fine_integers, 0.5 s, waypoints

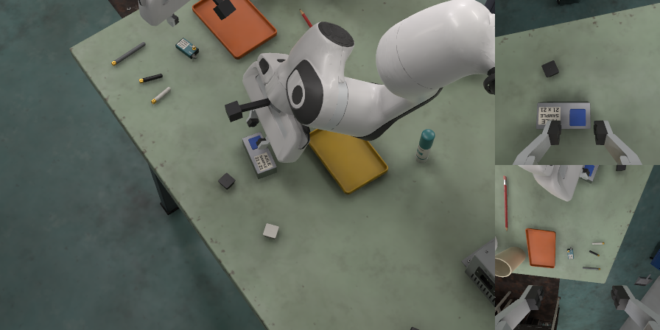R 450 -338 263, 1 1 -100, 100 2 1, 80. L 475 -148 67, 50 -20 -84, -37 -93 0, 38. Camera 957 442 1452, -27 -36 -89, -73 68 -5
44954,-33811,26310,-21999,-22414,-277,8000,47503,-14819,6696,28666,-5492,8337,3815

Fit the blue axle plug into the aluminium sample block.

44953,-33807,26323,-22003,-22416,-274,8000,44867,-13775,12043,28686,-5475,8319,5971
